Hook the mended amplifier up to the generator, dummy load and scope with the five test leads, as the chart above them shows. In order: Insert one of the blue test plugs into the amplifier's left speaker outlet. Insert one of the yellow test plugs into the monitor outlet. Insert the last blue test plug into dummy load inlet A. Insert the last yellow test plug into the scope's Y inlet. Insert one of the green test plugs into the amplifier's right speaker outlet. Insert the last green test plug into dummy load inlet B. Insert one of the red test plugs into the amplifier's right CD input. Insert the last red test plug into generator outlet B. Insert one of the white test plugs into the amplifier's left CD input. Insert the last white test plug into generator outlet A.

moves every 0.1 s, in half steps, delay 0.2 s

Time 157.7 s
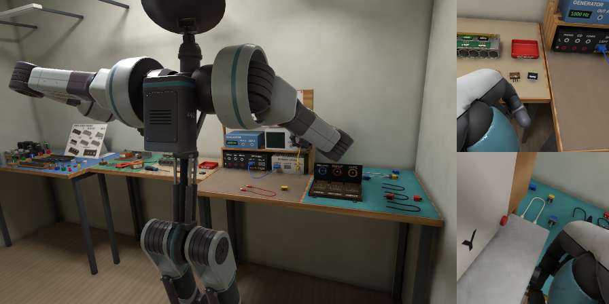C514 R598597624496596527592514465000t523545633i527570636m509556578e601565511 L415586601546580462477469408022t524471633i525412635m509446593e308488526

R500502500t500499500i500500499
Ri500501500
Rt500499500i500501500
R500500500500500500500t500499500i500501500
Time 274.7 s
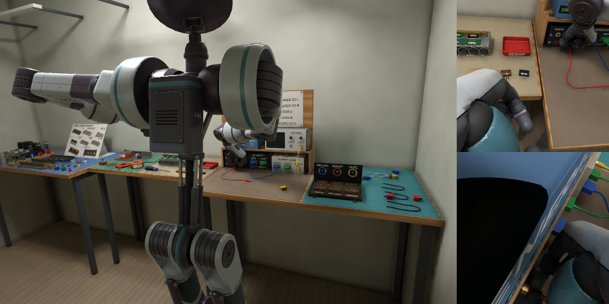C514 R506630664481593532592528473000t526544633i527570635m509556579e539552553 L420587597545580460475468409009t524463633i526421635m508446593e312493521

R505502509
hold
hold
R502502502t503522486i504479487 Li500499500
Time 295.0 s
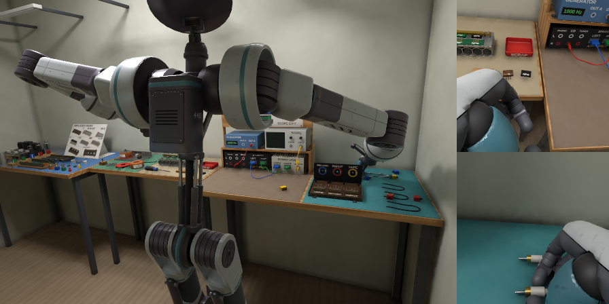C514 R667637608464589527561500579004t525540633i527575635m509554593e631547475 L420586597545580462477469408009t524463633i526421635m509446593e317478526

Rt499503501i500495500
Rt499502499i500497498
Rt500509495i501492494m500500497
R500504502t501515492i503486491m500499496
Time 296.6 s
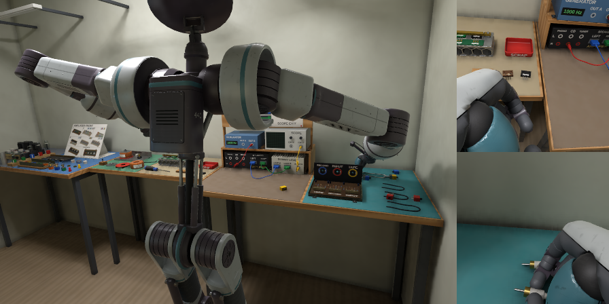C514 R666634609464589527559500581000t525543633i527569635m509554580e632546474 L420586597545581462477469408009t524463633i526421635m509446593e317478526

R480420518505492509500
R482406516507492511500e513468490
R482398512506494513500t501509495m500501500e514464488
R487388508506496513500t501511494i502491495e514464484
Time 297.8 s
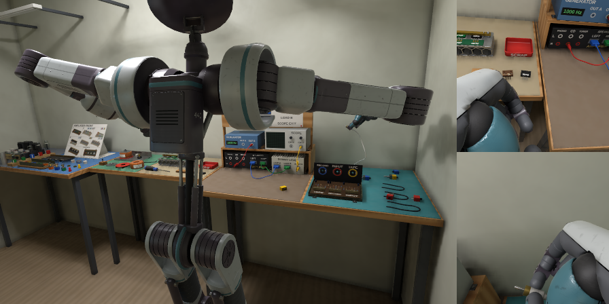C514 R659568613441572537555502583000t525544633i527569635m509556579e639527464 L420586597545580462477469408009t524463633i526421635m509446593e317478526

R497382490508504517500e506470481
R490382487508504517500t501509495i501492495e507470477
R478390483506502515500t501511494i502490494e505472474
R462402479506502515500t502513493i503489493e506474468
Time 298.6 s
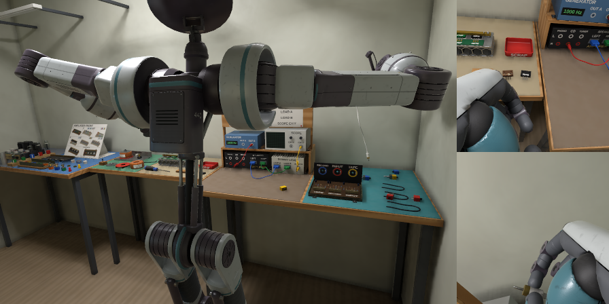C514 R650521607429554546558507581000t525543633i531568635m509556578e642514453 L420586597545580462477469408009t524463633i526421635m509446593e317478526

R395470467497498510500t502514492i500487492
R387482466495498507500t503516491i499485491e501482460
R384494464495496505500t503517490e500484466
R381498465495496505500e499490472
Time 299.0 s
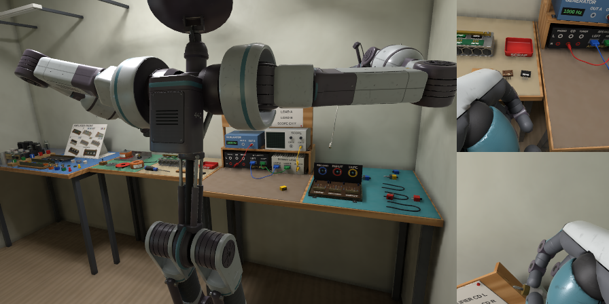C514 R628513600426550545557512581000t524544633i533568635m509556578e643510444 L420586597545580462477469408009t524463633i526421635m509446593e317478526

R381500465493496505500e499492478
R383502466493496505500t503515492i503486492e498492484
R383502468495496505500t503516491e499494490
R383508472495496505500t503515492e500496498
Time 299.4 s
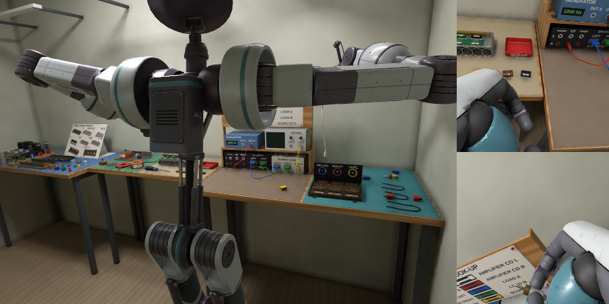C514 R603512592424549542556517581000t524544632i527569635m509556578e643508437 L420586597545580462477469408009t524463633i526421635m509446593e317478526

R382514476493498505500t503511494i502490494
R382516479494500503500i502491495
R383530484492504503500t502510495
R386538492492508501500t501508496i501493497
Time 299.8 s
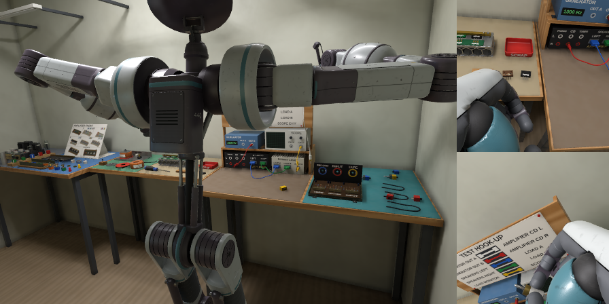C514 R577514586421548539554522581000t525544633i527569635m509556578e643507436 L420586597545581462477469408009t524463633i526421635m509446593e317478526

R391546499492512499500t501507496i501494497
R394556507492516499500e498512584
R397566516490520497500e493516606
R403572522488524497500t502508496i501493496e482526627
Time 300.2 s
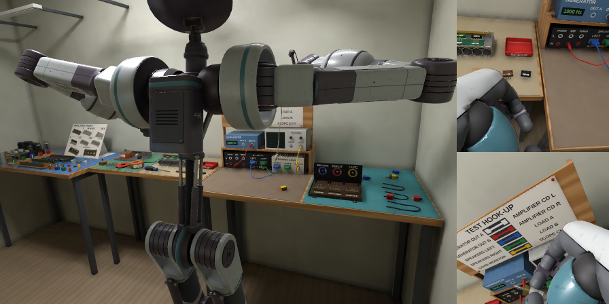C514 R554523585424550542560527575000t525543633i527569636m509556578e643508446 L420586597545581462477469408009t524463633i526421635m509446593e317478526

R406576527489528495500e470536643
R408582529491528493500t502510495i502491495m500500501e457542654
R410586531491528493500t502512494i502489494e444546658
R413586534489528495500t502514493i502488493e430548657
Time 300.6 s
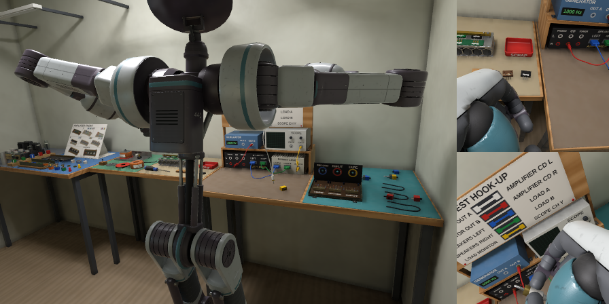C514 R533539590434555552573530561000t525543632i527569636m509556578e639514471 L420586597545581462477469408009t524463633i526421635m509446593e317478526

R415588536489528495500t502515492i502486492e415552653
R418588540489528493500t503517491i503484491e404552643
R422590543487528492500e393554630
R428590548487530492500e389552615
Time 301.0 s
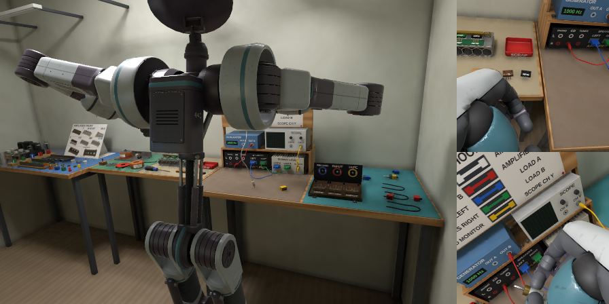C514 R516557597448561560585531543000t525544632i527569636m509556579e625524504 L420586597545581462477469408009t524463633i526421635m509446593e317478526

R437592553485530494500i502484490e389552599
R448592560485530494500e394562578
R459592568482530496500e394584556
R471590573480528498500
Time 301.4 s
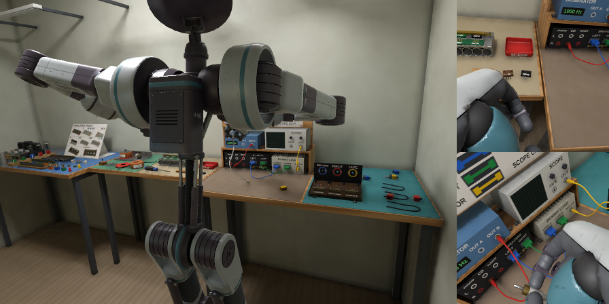C514 R502576608463569563593530521000t525544633i528569636m509556579e603535528 L420587597545581462477469408009t524463633i526421635m509446593e317478526

R481590576480528498500
R492584582482528498500
R500584583482526500500e419524532
R508578584484522500500e428514529
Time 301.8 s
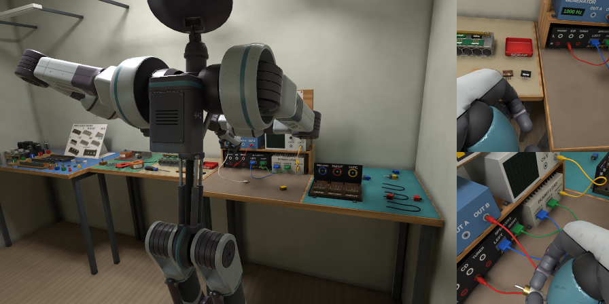C514 R496596624478578559596529497000t525544633i527569636m509556579e582550539 L420586597545581462477469408009t524463633i526421635m509446593e317478526

R515570578486520500500e432512526
R518564569490518501500e439512521
R517550560494514501500e447506518
R516538548496510501500e458502513
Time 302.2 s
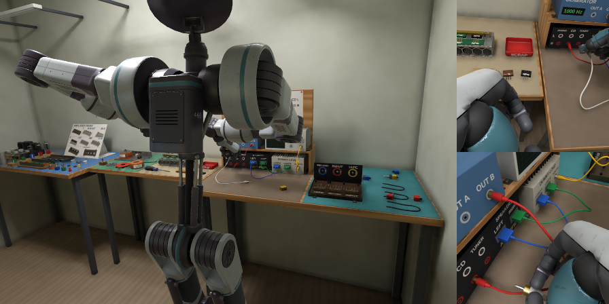C514 R498612641487585552593528478000t525544633i527569636m509556579e565554545 L420587597545581462477469408009t524463633i526421635m509446593e317478526

R514530536498508500500e469502508
R513522526500506500500
R508514517
R507506509t502515492i503486491m500500499
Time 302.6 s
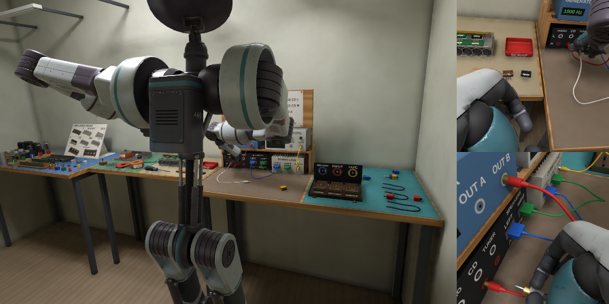C514 R501620650491586550592527470000t525544633i527569636m509556579e555555548 L420586597545581462477469408009t524463633i526421635m509446593e317478526

Rt502511494i502490494
R502500500t501507496i501494496m500501498
Rm500500499
hold
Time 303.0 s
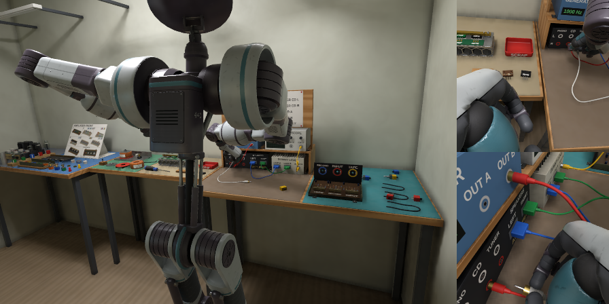C514 R502621652491586550591527470000t525543633i528569636m509556578e553556548 L420586597545581462477469408009t524463633i526421635m509446593e317478526

Rt501507497m500500501
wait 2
R503500508496500501500
R506500519492500503500
R510498531485500506500
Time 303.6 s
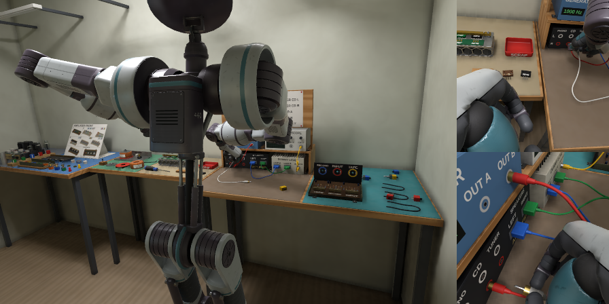C514 R502621652491586550591528470000t525543632i527569635m509556578e554556548 L420586597545581462477469408009t524463633i526421635m509446593e317478526

R513498540481498508500
R515498538483498506500t501508496i501492496
R510498529490500503500t502510496i502491495
R508498519t502512495i502489494
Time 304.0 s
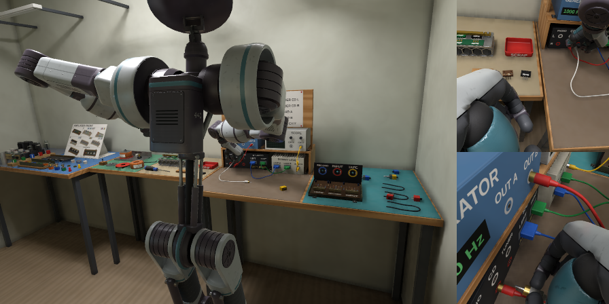C514 R504622658487590541590528467000t525543632i527569635m509556578e548553551 L420586597545581462477469408009t524463633i526421635m509446593e317478526

R506498515500500500500t502513494i503487493
R507500511t502510496i502491495
R503500508t501507497i501493496
R501498506
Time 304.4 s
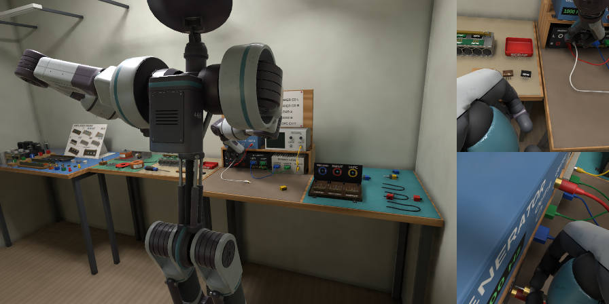C514 R506621662486592536590528466000t525544633i528569636m509556578e542550554 L420586597545581462477469408009t524463633i526421635m509446593e317478526

R501500504
Rt502508496i501492495
Rt502509495i502490494
Rt502511494i502489493
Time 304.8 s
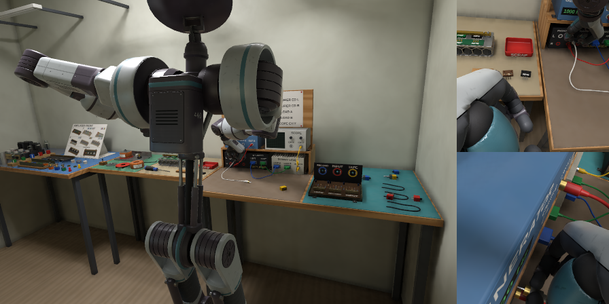C514 R506621664486592537590528466000t525544633i527569636m509556578e541549554 L420586597545581462477469408009t524463633i526421635m509446593e317478526

Rt503513493i503487492
R502500502t503518491i504483490m500499501
R503500506t505526484i506475482
R505500509t505527484
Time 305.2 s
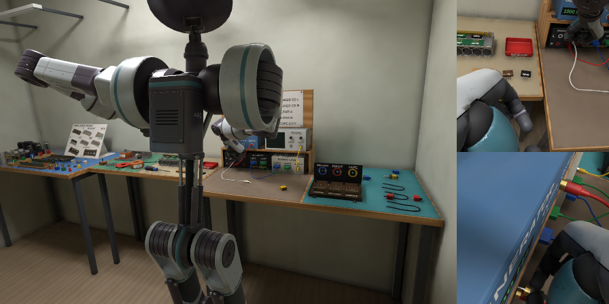C514 R506621664486592537590528466000t525544632i527569635m509556578e541549554 L420586597545581462477469408009t524463633i526421635m509446593e317478526

R507502511t505528483i506473481
R507502511e493488505
R506500513
R508500517
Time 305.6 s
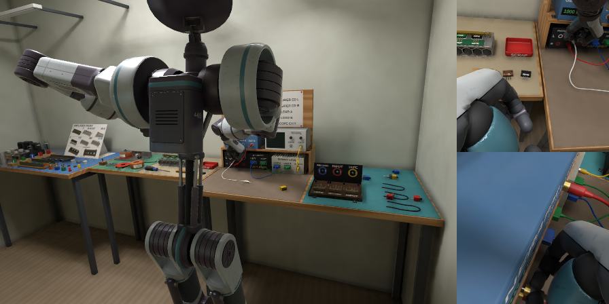C514 R506621665486592537590528466000t525544632i527569635m509555579e540549554 L420586597545581462477469408009t524463633i526421635m509446593e317478526

R508502517
R508504517
Ri506473479
hold
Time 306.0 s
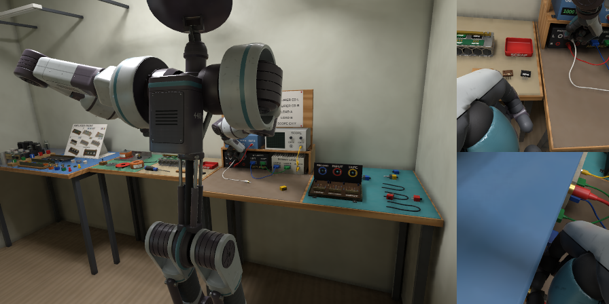C514 R507621666486592537590528466000t524544633i527569636m509555579e538547555 L420586596545581462477469408009t524463633i526421635m509446593e317478526

hold
R505504507t504522488i505478486 Lt500501500
R502504500t501508497i501492496
Rt500499500i500501500
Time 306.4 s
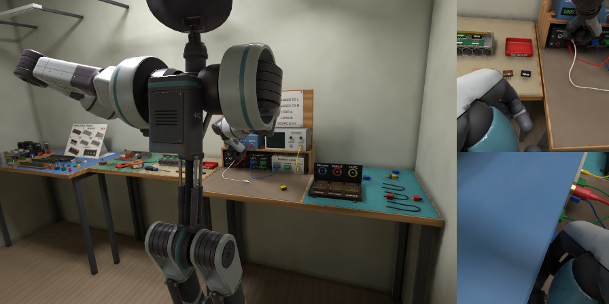C514 R507621666486592537590528466000t523545633i527569636m509555579e538547555 L420586596545581462477469408009t524463633i526421635m509446593e317478526

R502504500
Rt500499500i500501500
R500504500i500501500
R499500496504500499500t500498500i499503500
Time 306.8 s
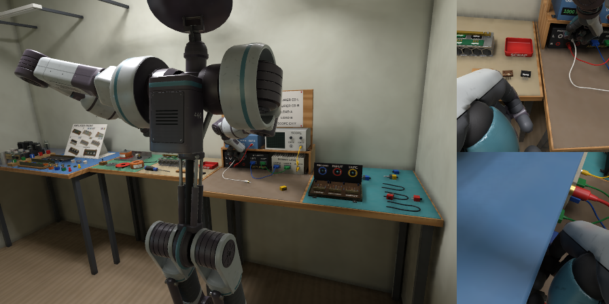C514 R507621666486592537590528466000t523542633i527570636m509555579e539547555 L420586597545581462477469408010t524463633i526421635m509446593e317478526

R497494488508500497500t501493500i499509499m500499504 L502500502
R491482471513498496500t501491501i499511499m500499508 L514502502502502500500
R485466454517494496500t500494500i499507499m500498509 L530506504504504500500
R478456435517490496500t500499500i500502500m500500508e581508478 L554514507508508501500
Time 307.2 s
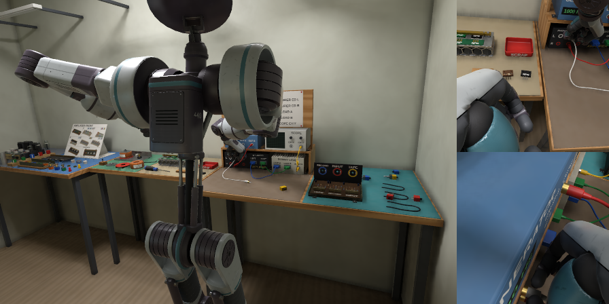C514 R507620665487590541590527467006t524538633i526576635m509555581e542549554 L420587597545581462477469408010t524463633i526421635m509446593e317478526

R471450422512486497500t500503500i500499500m500500506e579500477 L575520511510510501500
R471446410506480499500e580496475 L597526516512512501500
R480446403502476500500e582496470 L608530519514514502500
R504454402500474502500m500501501e591494461 L614532520516516500500
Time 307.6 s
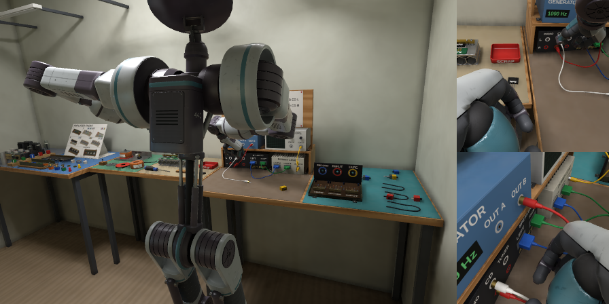C514 R502610650486586550594528478010t524536633i526580635m509554591e558550549 L433590599542583464472474408010t524463633i526421635m509446593e317487533

R532462403500474502500e603492452 L616530520516516500500
R562474407498476502500e614490437 L619532519516516502500
R581484411498476502500e620490424 L619532517516516502500
R593488417500476502500e622484412 L617530518518516502500
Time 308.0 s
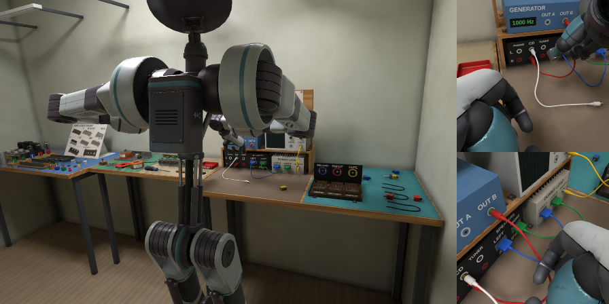C514 R504600629477585548596528496009t524538633i526580635m509555592e578549541 L457597603538587468461483410010t524463633i526421635m509446593e323518546

R597494419500476502500e619482402 L615532516516516502500
R600494422500478502500e614478393 L611536514516516500500
R600492422500478502500e607474384 L603540513514514500500
R598494421500476502500e600472375 L592546509512510501500
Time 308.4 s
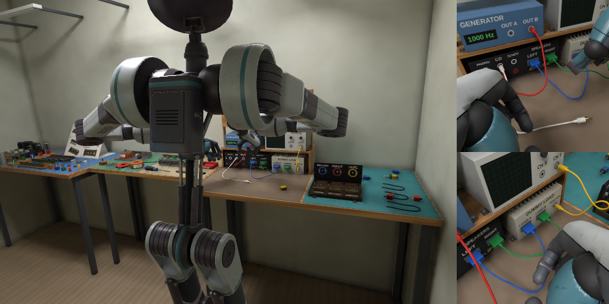C514 R523598611469584544595529513009t524538633i526580635m509555593e603546523 L482604608533590473450493414010t524463633i526421635m509446593e339547559

R598494421500476502500e593468366 L580550504508508501500
R600494422500478502500e584464359 L566554500506504499500
R600492424502478502500e572458354 L553554496504502499500
R596492421502478502500e561456348 L543552495
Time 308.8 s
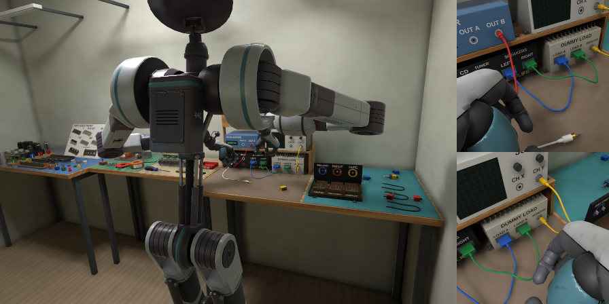C514 R544597594461584538591530529009t524538633i526580635m509555593e625540497 L501614610531592477444498417010t524463633i526421635m509446593e357564566

R596492421500478502500e549454347 L535544496502500500500
R596492421500478502500e537450345 L525532497
R595492419502478502500e525448344 L516522498
R591490414502478502500e513448344
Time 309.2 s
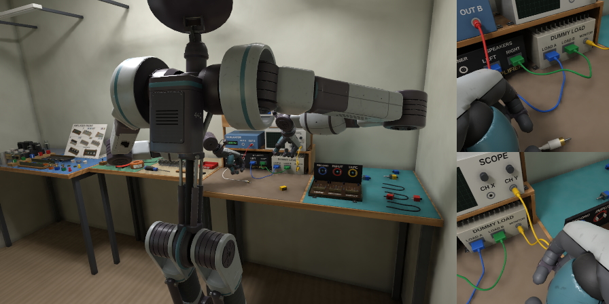C514 R564595577454583532585530543009t524538633i526580635m509555593e638531465 L510624609531593478443500418010t524463633i526421635m509446593e366573566

R587490412502478502500e500448349
R582486409502478502500e490446354
R576486405502478502500
R571488400500478502500
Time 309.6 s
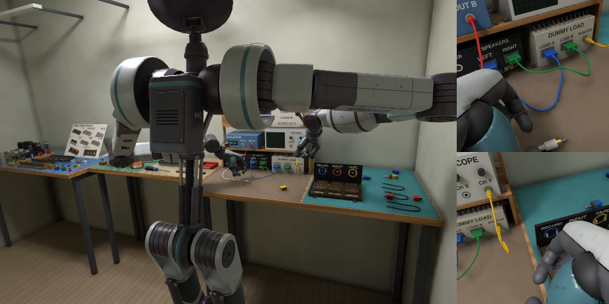C514 R583593558449582525576530557009t524538633i526580635m509555593e642520432 L512626609531593479443500418010t524463633i526421635m509446593e369575566

R565488397500478502500
R561484395500476502500
R557484394500478502500 L500500500
R550484405502480502500e453466406
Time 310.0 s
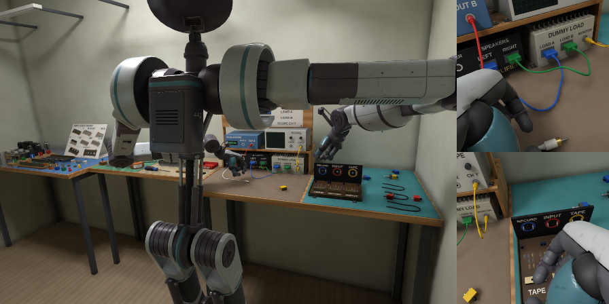C514 R597590536444581517566531569009t524538633i526580635m509555593e636509403 L511626609531593479443500418010t524463633i526421635m509446593e368575566

R540488418500482502500e459474424
R529492441500486502500
R519494464
R508498485498496500500
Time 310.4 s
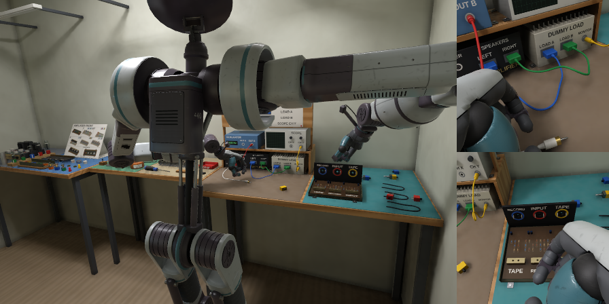C514 R607587516442581510555530577009t524538633i526580635m509555593e626501382 L511626609531593479443500418010t524463633i526421635m509446593e368576566

R502500496
hold
hold
L506504499
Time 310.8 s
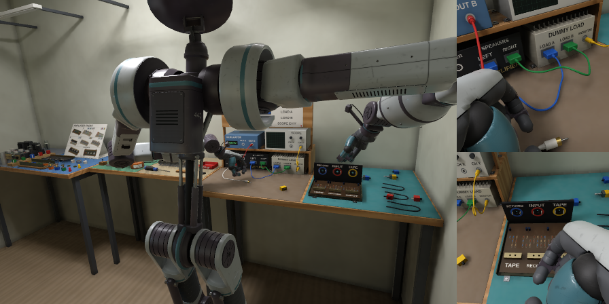C514 R609586513442581508553531579009t524538633i526580635m509555593e624499378 L511626609531593479443500418010t524463633i526421635m509446593e368575566

L512512497
L521522494
L527530495e524516501
L525532495
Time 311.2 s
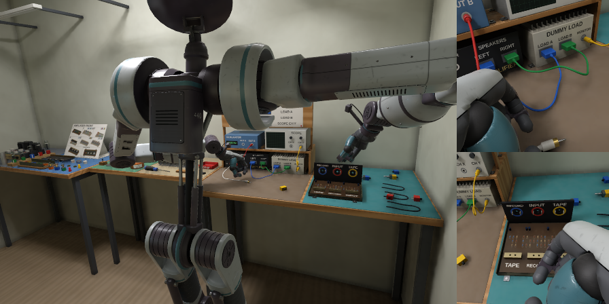C514 R609586513442581508553531579009t524538633i526580635m509555593e624499379 L513628609531593479443500418010t524463633i526421635m509446593e370577566

L517530496
L506528497
L502522496
L500514500
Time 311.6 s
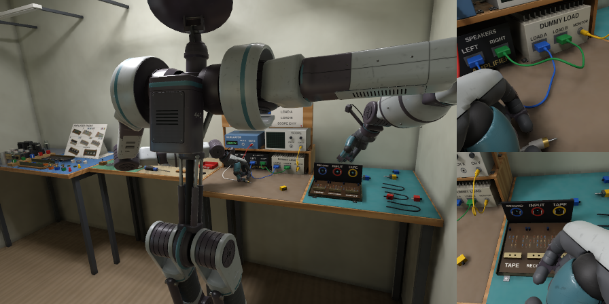C514 R609586513442581508553531579009t524538633i526580635m509555593e624499379 L518634608531593478443500418010t524463633i526421635m509446593e374580565

L500510500
hold
L500504500
hold
hold
